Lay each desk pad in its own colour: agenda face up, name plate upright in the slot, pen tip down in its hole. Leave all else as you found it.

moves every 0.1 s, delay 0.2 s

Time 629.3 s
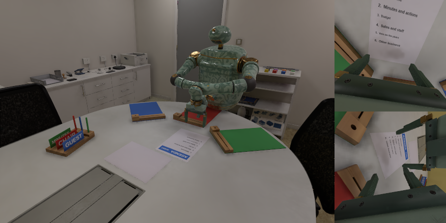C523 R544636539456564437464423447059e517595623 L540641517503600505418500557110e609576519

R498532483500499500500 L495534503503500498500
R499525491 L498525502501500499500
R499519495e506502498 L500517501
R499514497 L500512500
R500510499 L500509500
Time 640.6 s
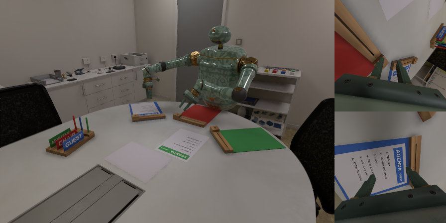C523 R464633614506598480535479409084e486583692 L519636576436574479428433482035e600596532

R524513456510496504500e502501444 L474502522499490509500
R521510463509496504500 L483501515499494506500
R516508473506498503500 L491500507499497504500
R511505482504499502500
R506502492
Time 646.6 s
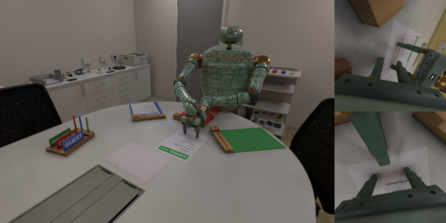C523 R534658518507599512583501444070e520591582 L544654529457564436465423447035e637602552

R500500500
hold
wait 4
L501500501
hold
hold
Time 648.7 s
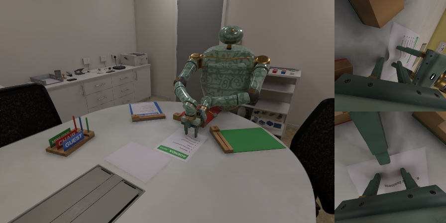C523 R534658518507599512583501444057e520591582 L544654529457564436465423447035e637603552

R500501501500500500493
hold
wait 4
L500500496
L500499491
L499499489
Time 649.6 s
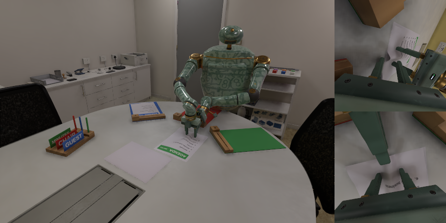C523 R534658518507599512583501444050e520591582 L544654528457564436465423447035e637602552

L497499491
L495499492
R501500501 L495500493
R501495501 L497500496
R500489500 L498499499
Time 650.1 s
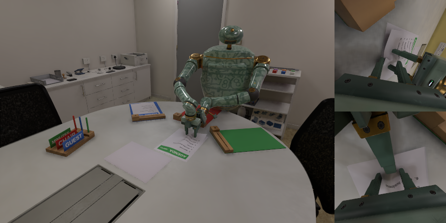C523 R534658518507599512583501444050e520591582 L542654523457564436464423447035e636601552

R500484500
R500480501 L500499501500500500466
R499470501 L501499500
R495461503 L501497500
R483463513 L500495501
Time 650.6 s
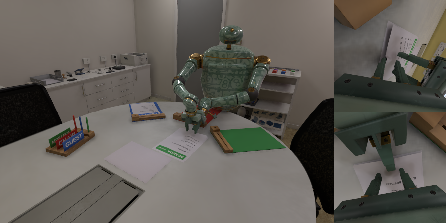C523 R534648518507599512583501444050e516587582 L542654523457564436464423447002e635600552

R471469523 L500493501
R461475531 L500489501
R457480536e460486535 L500485500
R461484543 L500480500
R469486550501499500500 L500475501
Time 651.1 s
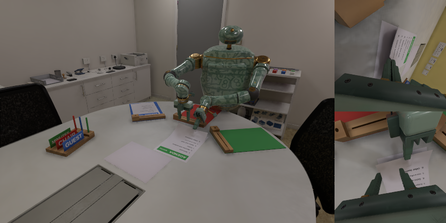C523 R518632531507599511583501444050e498579595 L542649523457564436464423447001e636599551

R481489556 L501473501
R491492558 L501474500e501488492
R497495554501500500500 L500478500
R500496546 L500483500
R501497535 L500491500
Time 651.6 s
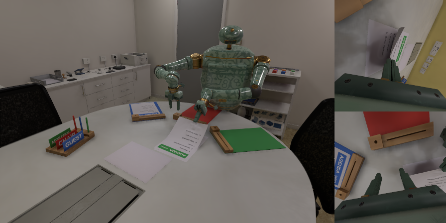C523 R509626560506599511583501444050e482575621 L542635523457564436464423447001e637594547

R501499523
R500500512 L500499500
hold
hold
hold
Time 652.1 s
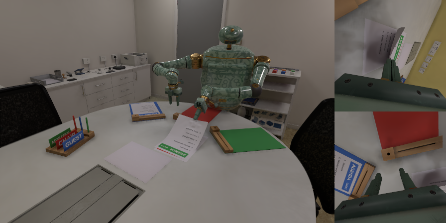C523 R509626571507599512583501444050e479573631 L542633523457564436464423447001e637593547

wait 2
L502491500
L505480499
L508466496
L511454494
L513444494e509474486
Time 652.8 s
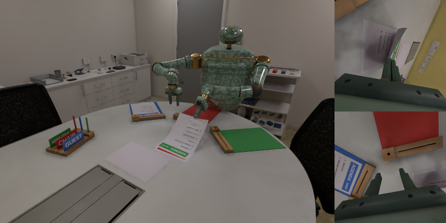C523 R509626571507599512583501444050e479573631 L543627522457564436464423447001e639590544

L514439493e509470486
L517437491500502500500e513469486
L521440489499505500500
L530447485499512501500
L539457480498520501500
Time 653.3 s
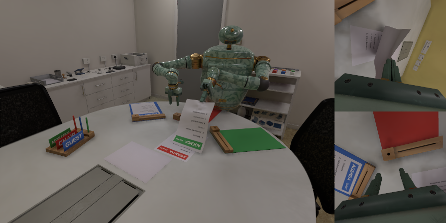C523 R509626571507599512583501444050e479573631 L551596518455564437463423448001e646575537

L546474477498527501500
L549489477498531501500
L550499478497532502500
L550504480497531502500e557518512
L549509485498524502500
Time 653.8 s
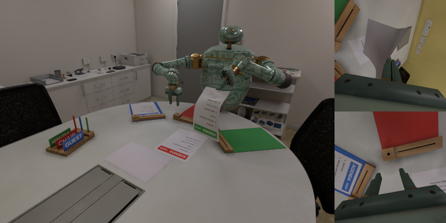C523 R509626571507599512583501444050e479573631 L574581507431561462446421471001e682575533

L547515492499516501500
L544520500500508499500
L543524504500503498500
L542526506500501497500
L541527506500500497500
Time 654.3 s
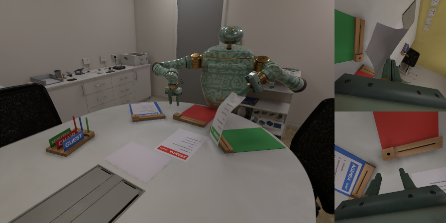C523 R509626571507599512583501444050e479573631 L599588502421559485441419492001e705583542

L540527506500500496500
L539529506501500496500
L539530506501500495500
L539530506501500494500
L538531505501500494500
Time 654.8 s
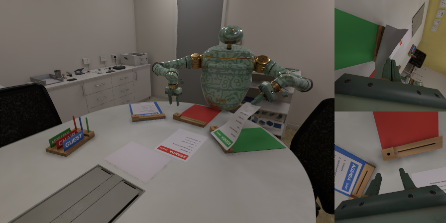C523 R509626571507599512583501444050e479573631 L621604505425564486436423491001e722584555

L536533506501500494500
L532534505501500494500
L529535504501500493500
L526537504501500493500
L523538504501500492500
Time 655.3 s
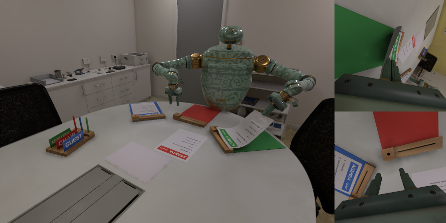C523 R509626571507599512583501444050e479573631 L641621508432572487429431490001e732583565

L518535503501500493500
L514532502501500493500
L510527502501500494500
L508521502500500495500
L504511501
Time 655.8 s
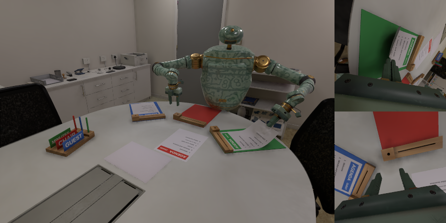C523 R509626571507599512583501444050e479573631 L651641510442580488420441489001e732585568

hold
hold
hold
R503501494499500501534 L505500501
R506504486 L509500502
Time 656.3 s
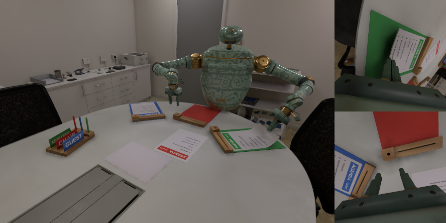C523 R509626571507599512583501444050e479573631 L653645510444582488419443489001e732586568

R511508476498500501500 L507500501
R515511467497500501500 L502499500500500500529
R518513459496500502500 L501498500
R520515453496500502500 L502497501
R522516450496500502500 L506490502
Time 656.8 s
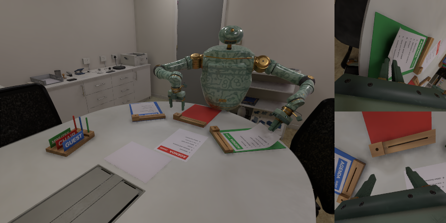C523 R515631556504600508583501444084e484578617 L655645510444582488418443489030e733585569

R522516450495500502500 L509482502
R520514456495500502500 L509471502
R517512463496500502500 L505461502
R512509473497500501500 L493455504500498501500
R508506482497500501500 L479456506500496502504
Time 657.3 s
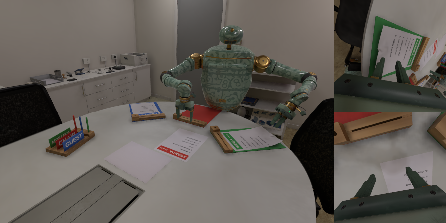C523 R526639531501600502583501445084e499585596 L659633511445582488418443489030e737578571

R504503491 L459475511499492503500
L443497515498488504500e484517482
L436508517498486505500
L435510518498486505500
L435510518498486505500
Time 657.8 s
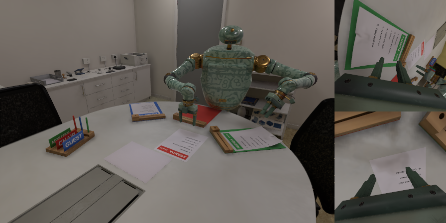C523 R528641526500600500583500445084e503586593 L635623517444579476424439476034e730583564

L435510517498486506500
L436510517498485506500
L437511518498485505500
L437511518497485505500
L436511518497485504500
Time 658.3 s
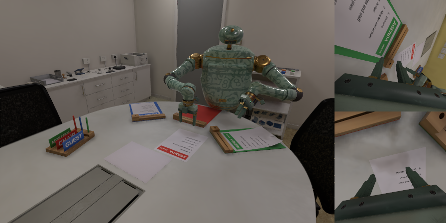C523 R528641526500600500583500445084e502586593 L600629526445573458439431460034e701606553

L437511518498486504500
L438512518498486504500
L443511517498487504500
L451510516498489504500
L463508512499492503500
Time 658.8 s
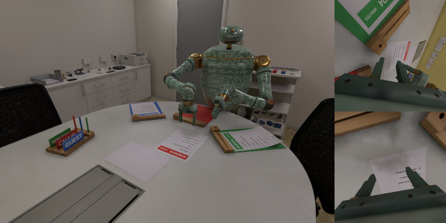C523 R528641526500600500583500445084e502586593 L566634535453566441457425450034e660621560

L476506509499495501500
L489504505499497500500
L497502502500499500500
hold
hold
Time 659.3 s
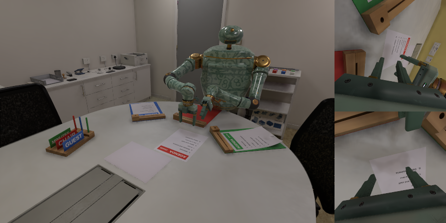C523 R528641526500600500583500445084e502586593 L555637539457563436465423447034e647622567

hold
R503504496502500499500 L495505496
R506510492505500497500 L488510493
R508518487507500496500 L482517489
R510524485507500496500 L478523488
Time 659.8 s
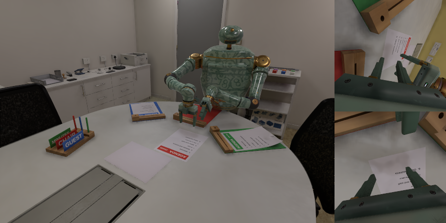C523 R529643524502600503583500445084e506586590 L552639537457564436464423447034e645621566

R509526489505500497500 L482525488
R505525494503500499500 L488525492
R502519498501500500500 L494521495
R501513500 L497515498
R500509500 L499511499
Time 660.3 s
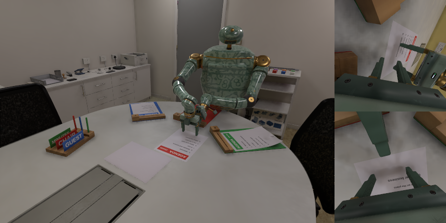C523 R532656519507599512583501445084e519591582 L544652532458564436465423447034e639618566

R500508500 L499508499
L500507499
hold
hold
R500503501 L500503499
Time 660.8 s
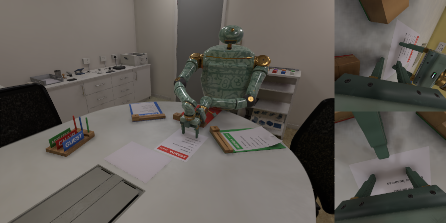C523 R532658519507599511583501445084e520592582 L543654532457563435465422448033e639618566

R500502501 L499499498
L497498496
L495498494500501500500
hold
L499499499
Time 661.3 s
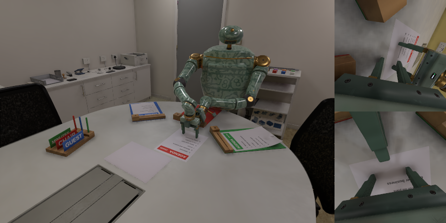C523 R532658519507599511583501445084e520592583 L542654530457564436464423447034e638617565

hold
R500501501500500500494
hold
hold
hold
R500501501501500500494
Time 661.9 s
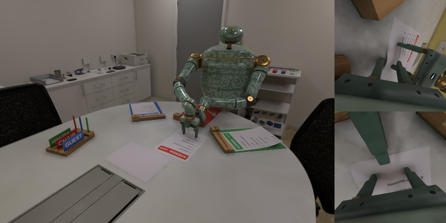C523 R532658519507599511583501445078e519592583 L542654530457564436464423447034e638617565

hold
hold
R500502501500500500500
hold
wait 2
L503500495
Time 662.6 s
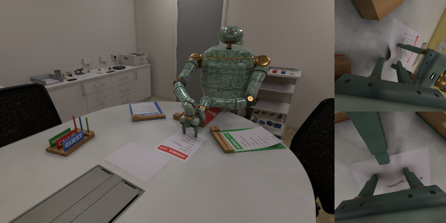C523 R532658518507599512583501445072e520592582 L542653530457564436464423448034e638617565

L505500490
L503499488
L499499488
L495500490e495493494
R500501501 L495500492e494493495
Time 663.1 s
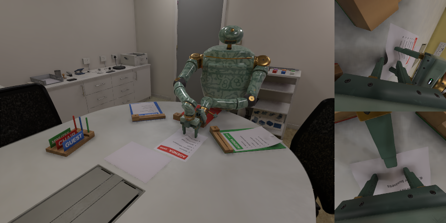C523 R532658518507599512583501445072e520592582 L543653525457564436464423448034e639615563

R499496501 L497499495
R499490501
R500484500
R500479500 L500499501500500500466
R500469501 L500499500
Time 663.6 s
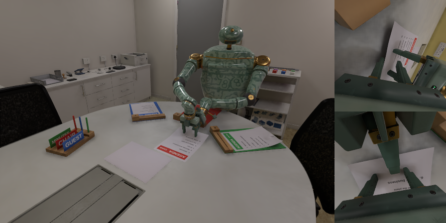C523 R532654519507599512583501445072e518591583 L541653522457564436464423447034e637613562

R496462504 L500498500
R483463513 L500495501
R471468523e465483521 L500493501
R461474530 L500489501
R457480536 L500485500
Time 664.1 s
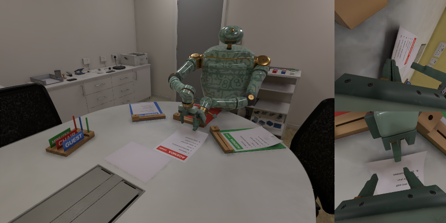C523 R525636524507599511583501444072e506583588 L541652522457564436464423447002e637613562

R461484543 L501480500
R468486550 L501475500
R480489555 L500473501
R490492558 L500474501
R496495554 L500478500
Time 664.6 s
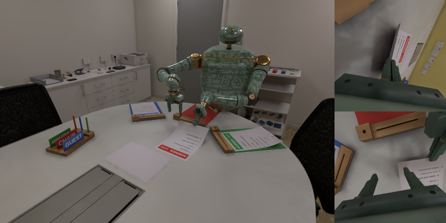C523 R508628548507599511583501444072e486577611 L541640523457564436464423447002e637611560

R499496546 L500483500
R501497535 L500490500
R501498524
R500499512
R500500503500500500500
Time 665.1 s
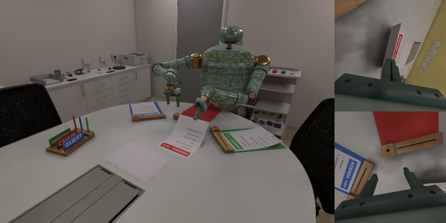C523 R507626571507599512583501444072e479574631 L541633523457564436464423447002e636610559

hold
hold
R500491501 L505492498
R500481501 L509482496e507497492
R501470501 L515469492e509494489
R500465500 L521459489e511493488
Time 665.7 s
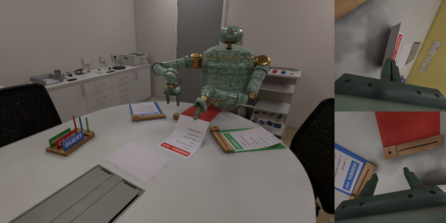C523 R507623571507599512583501444072e479572632 L542631522457564436464423447002e637609558

R500469500 L525450487e510491487
R500478501 L528445486e509489486
R500488501 L529444484e507486486
L531444483500500500500e507484486
L536449481500502500500e514485484
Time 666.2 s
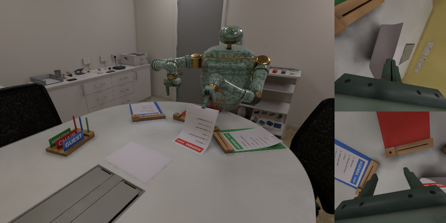C523 R507609571507599511583501444072e478566631 L555605515456564436464423448002e643604550

R501500500 L542456478500504500500
L548466474499506501500
L552475472499509501500
L555486471499511501500
L556495471499512501500e552504498
